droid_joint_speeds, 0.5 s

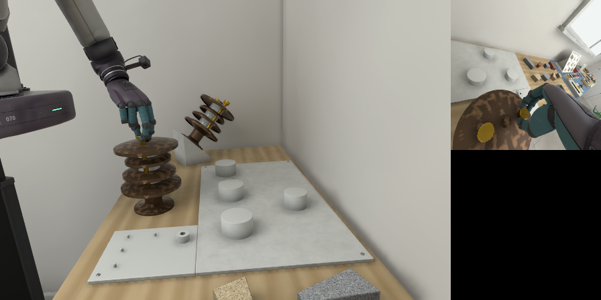R joints 15 45 64 138 82 -71 -33, 357 133 1034, 0 1 -100, 89 -46 0, 17, tips 15 30 124, 24 62 125, 6 63 125, -10 42 56, -22 42 51. Torso joints 834. Base. Camera 771 -494 1197, -29 91 -28, 95 29 -5

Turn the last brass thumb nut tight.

[-0.20, 0.21, -0.17, -0.67, 1.07, -0.42, 1.00, 0.97, 0.000, 0.000, 0.000, 0.000, 0.000, 0.000, 0.000, 0.000, 0.000, 0.000, 0.000, 0.000, 0.000, 0.000, 0.000, 0.000, 0.000, 0.000, 0.000]
